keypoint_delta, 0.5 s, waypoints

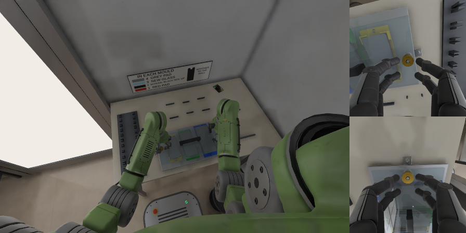R 228 786 372, 0 100 -1, 24 -1 -97, 33, tips 18 -24 147, 18 24 147, -18 24 146, -18 -24 147. L -77 785 310, 0 100 0, -100 0 -4, 33, tips 18 24 146, 18 -25 147, -18 -24 146, -18 24 147. Base. Head -15 58. Camera 837, 0 85 53, 100 0 0

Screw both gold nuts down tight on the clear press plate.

R516500486463500455534501544t500502500i500498500m500499500r500501499 L485500487536500457462501544t500499500i500501500m500500500r500499500 B500500500
